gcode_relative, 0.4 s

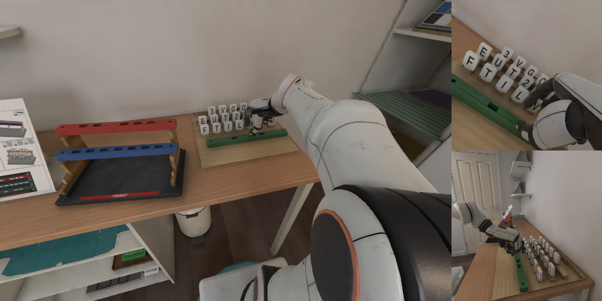R 577 -117 69, 15 0 -99, 99 -1 15, 5, tips 30 69 172, 30 128 178, 9 62 105, -14 57 94, -30 56 85. Base. Camera 22 136 498, 73 -18 -66, -23 -97 0

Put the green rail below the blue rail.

G91 G1 X-0.8 Y-0.3 Z-32.8 A-0.1 B-0.5 C0.5 S4.9
